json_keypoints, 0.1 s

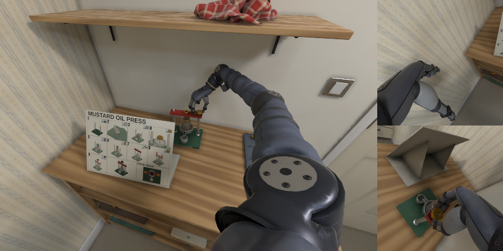R 521 -587 191, 0 0 -100, 60 80 0, 27, tips 15 25 124, 24 67 125, 7 66 125, -10 40 65, -22 39 59. L 556 253 428, 0 0 -100, -100 0 0, 96, tips 15 12 123, 21 -106 124, 4 -106 125, -13 -107 122, -28 -104 102. Base. Head -47 41. Camera 107 -62 669, 51 -55 -66, -73 -68 0
{"right": {"points": [521.6, -586.7, 310.6, 507.6, -605.5, 190.6, 535.4, -567.9, 190.6], "thumb": [15.1, 24.8, 124.1], "index": [23.6, 66.5, 124.9], "middle": [6.5, 66.4, 124.7], "ring": [-9.6, 40.3, 65.3], "little": [-21.6, 39.0, 59.0]}, "left": {"points": [555.9, 253.1, 548.1, 498.0, 253.0, 428.1, 614.0, 253.0, 428.1], "thumb": [15.1, 12.0, 123.1], "index": [21.1, -105.7, 124.2], "middle": [4.0, -106.2, 125.3], "ring": [-12.5, -106.9, 121.5], "little": [-28.1, -104.4, 102.2]}, "base": [0.0, 0.0, 0.000], "head": [-0.821, 0.716]}

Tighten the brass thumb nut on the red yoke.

{"right": {"points": [521.7, -586.8, 310.8, 511.3, -596.8, 190.8, 531.7, -576.6, 190.8], "thumb": [17.0, 46.9, 118.1], "index": [22.7, 56.6, 122.1], "middle": [5.6, 56.9, 121.1], "ring": [-9.6, 40.3, 62.9], "little": [-20.5, 39.5, 55.9]}, "left": {"points": [556.0, 253.3, 548.0, 498.1, 253.2, 427.9, 614.1, 253.2, 428.0]}, "head": [-0.819, 0.715]}
